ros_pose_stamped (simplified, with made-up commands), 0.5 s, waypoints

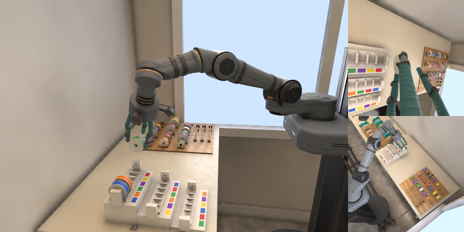R 729 196 185, 30 -37 -88, 76 -47 46, 69. Base. Camera 432 991 556, 19 -93 -32, -98 -19 -3
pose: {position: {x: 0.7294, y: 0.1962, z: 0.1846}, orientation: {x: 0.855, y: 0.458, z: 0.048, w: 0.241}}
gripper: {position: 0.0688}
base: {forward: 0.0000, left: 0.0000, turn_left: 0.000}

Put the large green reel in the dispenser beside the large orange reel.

pose: {position: {x: 0.7288, y: 0.1991, z: 0.1841}, orientation: {x: 0.854, y: 0.457, z: 0.049, w: 0.245}}
gripper: {position: 0.0632}
base: {forward: -0.0010, left: 0.1156, turn_left: 0.000}
